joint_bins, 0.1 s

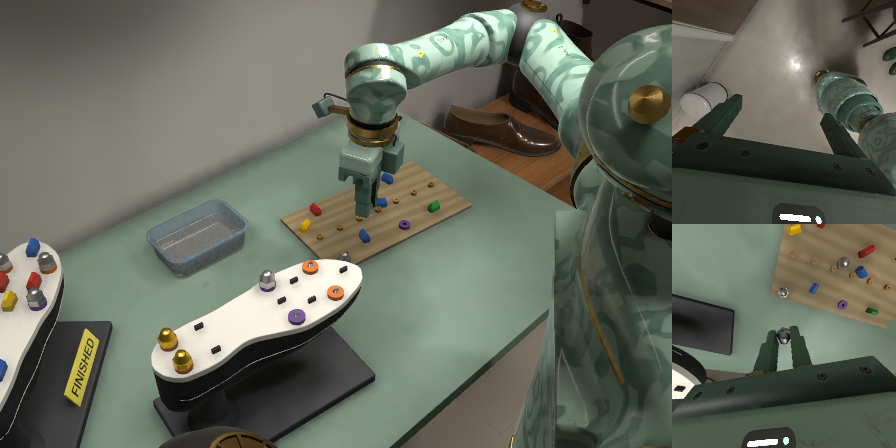R joints 103 72 -88 128 -125 113 30, 400 -310 148, 0 0 -100, -20 -98 0, 18. L joints 126 13 70 109 23 116 14, 202 579 301, 0 0 -100, 0 -100 0, 110. Torso joints 259. Base. Camera 273 466 787, 16 -74 -66, -97 -23 2

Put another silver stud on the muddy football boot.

133 115 131 126 132 134 124 1 128 128 128 128 128 128 128 255 128 128 128 128
